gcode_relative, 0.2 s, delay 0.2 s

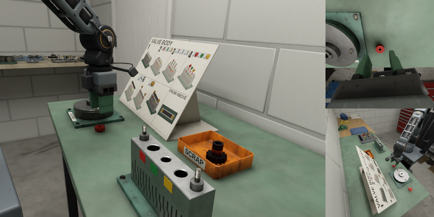R 429 101 80, 0 -1 -100, 2 -100 1, 46. Camera 154 -492 297, 62 72 -33, 77 -64 4

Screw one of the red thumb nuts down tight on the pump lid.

G91 G1 X0.5 Y0.0 Z-22.6 A0.0 B0.0 C0.0 S45.1
